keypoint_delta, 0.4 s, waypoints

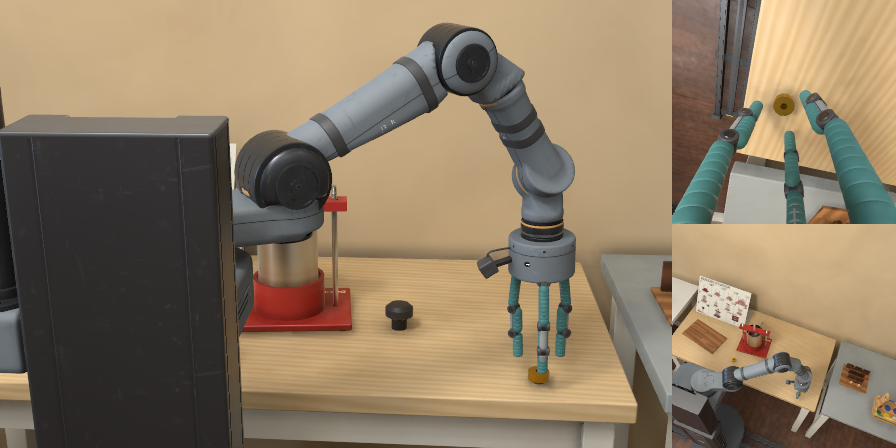R 313 673 1382, 4 100 1, -81 3 59, 61. Base. Camera 723, 0 31 95, 100 1 0

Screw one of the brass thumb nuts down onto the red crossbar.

R504530502493502498493499498 B500500500
